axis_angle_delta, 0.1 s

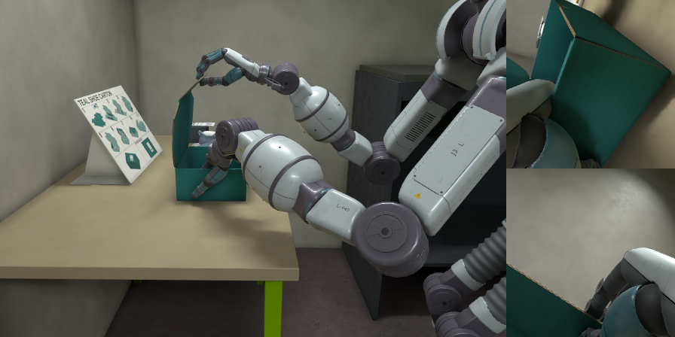R 848 -113 1107, 87 19 -46, 45 11 89, 0, tips 21 49 151, 29 67 152, 5 67 153. L 817 57 807, 57 14 -81, -24 97 -1, 3, tips 20 -51 150, 30 -74 153, 5 -75 156. Base. Camera 441 1116 1217, 19 -94 -29, -98 -20 1

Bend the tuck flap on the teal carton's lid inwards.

right position: -0.5 -0.1 -2.4; rotation: 0.75 -0.66 0.00 1.0; thumb: 0.4 3.0 -1.4; index: 0.0 -1.7 -0.8; middle: 0.1 -1.4 -0.7
left position: 0.0 0.0 -0.8; rotation: 0.81 0.51 -0.28 0.4; gripper: 0.1; thumb: 0.8 -3.3 -1.7; index: -0.1 1.8 -0.7; middle: 0.1 1.0 -0.4
base: 0.0 0.0 0.0
